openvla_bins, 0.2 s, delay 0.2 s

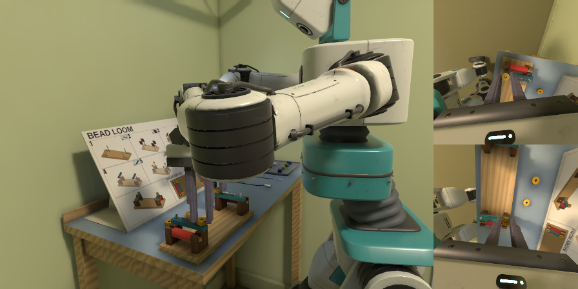R 4 121 819, 3 98 18, -83 -7 55, 24. L -33 159 624, 4 98 19, -98 0 21, 24. Base. Camera 358, -4 -98 -18

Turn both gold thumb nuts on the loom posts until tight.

128 128 128 131 210 144 33 128 128 128 130 213 144 32 128 128 128
